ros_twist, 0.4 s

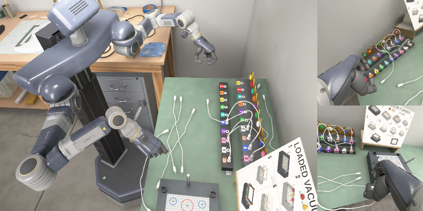R 450 -143 206, -5 28 -96, 99 -13 -9, 17, tips 17 25 107, 17 69 108, 6 44 74, -10 40 66, -21 40 59. L 440 350 260, 5 -25 -97, -99 -17 0, 16, tips 17 -25 106, 17 -69 108, 6 -43 74, -10 -41 66, -21 -39 59. Base. Camera 792 -530 1032, -41 53 -74, 85 51 -11

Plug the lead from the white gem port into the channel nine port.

right_twist: {linear: {x: 0.014, y: 0.278, z: -0.068}, angular: {x: 0.16, y: -0.02, z: 0.19}}
right_gripper: {position: 0.017}
right_thumb: {thumb_x: 0.000, thumb_y: 0.000, thumb_z: 0.000}
right_index: {index_x: 0.000, index_y: 0.000, index_z: 0.000}
right_middle: {middle_x: 0.000, middle_y: 0.000, middle_z: 0.000}
right_ring: {ring_x: 0.000, ring_y: 0.000, ring_z: 0.000}
right_little: {little_x: 0.000, little_y: 0.000, little_z: 0.000}
left_twist: {linear: {x: 0.000, y: 0.001, z: 0.000}, angular: {x: 0.00, y: 0.00, z: 0.00}}
left_gripper: {position: 0.017}
left_thumb: {thumb_x: 0.000, thumb_y: 0.000, thumb_z: 0.000}
left_index: {index_x: 0.000, index_y: 0.000, index_z: 0.000}
left_middle: {middle_x: 0.000, middle_y: 0.000, middle_z: 0.000}
left_ring: {ring_x: 0.000, ring_y: 0.000, ring_z: 0.000}
left_little: {little_x: 0.000, little_y: 0.000, little_z: 0.000}
cmd_vel: {linear: {x: 0.000, y: 0.000}, angular: {z: 0.000}}
